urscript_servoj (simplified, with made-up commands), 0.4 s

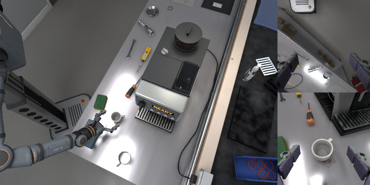R joints -48 69 100 18 15 -146, 408 -390 98, 76 35 -54, 43 -90 2, 100. L joints 3 143 113 142 -75 14, 402 336 499, 0 0 -100, 0 100 0, 106. Torso joints 887. Camera 469 -721 1113, 12 38 -92, 93 -36 -2
right: servoj([-0.8463, 1.2098, 1.7460, 0.3108, 0.2534, -2.5558])
right: rq_move(14)
left: servoj([0.0528, 2.4973, 1.9652, 2.4732, -1.3097, 0.2409])
left: rq_move(0)
set_torso([0.887])

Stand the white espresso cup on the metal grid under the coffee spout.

right: servoj([-0.9013, 1.2039, 1.6202, 0.2205, 0.4771, -2.5202])
left: servoj([0.0499, 2.4998, 1.9633, 2.4743, -1.3083, 0.2393])
